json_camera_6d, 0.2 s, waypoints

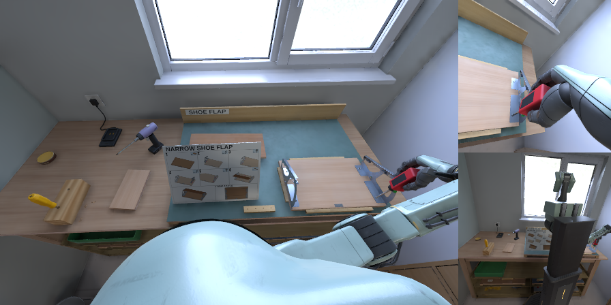R 663 105 645, -1 61 79, 44 -71 55, 35, tips 13 29 148, 32 80 149, 9 85 149, -14 52 67. Base. Head -20 52. Camera 799, 0 -61 -79
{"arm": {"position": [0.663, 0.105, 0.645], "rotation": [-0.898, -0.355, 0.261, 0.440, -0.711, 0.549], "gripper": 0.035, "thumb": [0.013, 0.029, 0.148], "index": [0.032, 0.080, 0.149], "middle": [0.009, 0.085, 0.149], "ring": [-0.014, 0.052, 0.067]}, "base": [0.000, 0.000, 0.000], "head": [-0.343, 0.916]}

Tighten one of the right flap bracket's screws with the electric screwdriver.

{"arm": {"position": [0.663, 0.108, 0.647], "rotation": [-0.917, -0.321, 0.237, 0.399, -0.723, 0.564], "gripper": 0.021, "thumb": [0.032, 0.068, 0.134], "index": [0.029, 0.065, 0.144], "middle": [0.007, 0.064, 0.141], "ring": [-0.013, 0.051, 0.068]}, "base": [0.000, 0.000, 0.000], "head": [-0.361, 0.919]}
